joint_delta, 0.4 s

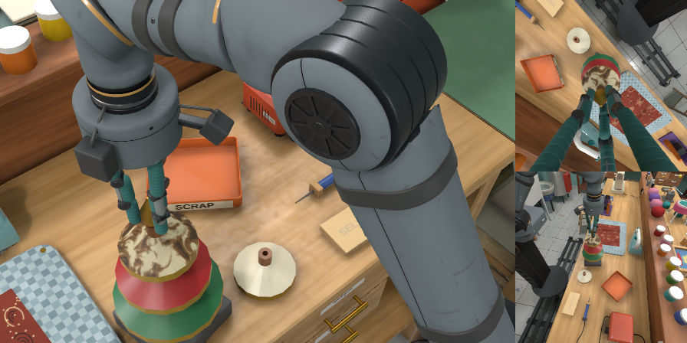R joints 41 -57 25 83 -25 87 -97, 546 1 290, -1 0 -100, -100 5 1, 26. Torso joints 849. Camera 142 171 890, 48 -40 -78, -63 -78 1

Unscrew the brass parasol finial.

R503497497505504492001490
